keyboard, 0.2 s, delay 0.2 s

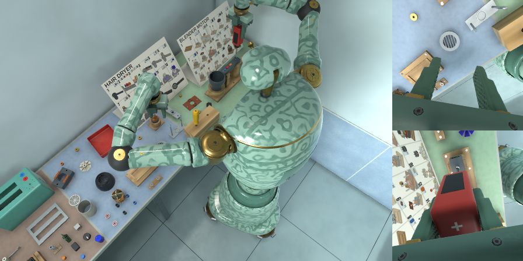R 173 913 1080, 0 100 0, 73 0 -69, 42. L -205 982 655, 0 100 0, 100 0 -4, 46. Base. Camera 2029, -3 86 50, 100 4 0

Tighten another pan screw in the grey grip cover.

R> x10
